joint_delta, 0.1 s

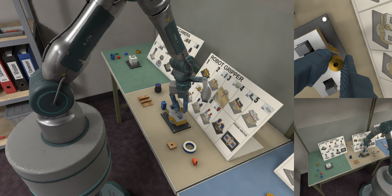R joints 0 37 114 -14 24 147, 552 -26 73, 10 -10 -99, 71 -69 14, 20. Torso joints 255. Base. Camera 102 -575 706, 33 70 -63, 91 -42 0

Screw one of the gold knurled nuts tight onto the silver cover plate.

R495505489482525661495 B500500500
